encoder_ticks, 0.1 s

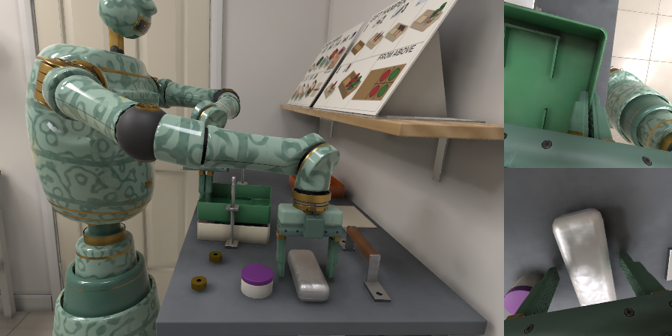R joints 80 40 -78 56 106 -102 -48, 599 -390 25, 0 -7 -100, 100 9 0, 83. L joints 93 -9 -98 88 108 -83 30, 364 -167 76, 0 -22 -98, -100 2 -1, 3. Torso joints 323. Base. Camera 511 -920 335, -4 97 -22, 100 5 4
2961,2505,1165,2683,3254,893,1500,83,3112,1948,937,3050,3281,1101,2393,3,323,0,0,2048

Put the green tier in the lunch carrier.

2961,2506,1165,2685,3254,893,1500,83,3107,1947,931,3052,3268,1107,2398,0,323,0,0,2048
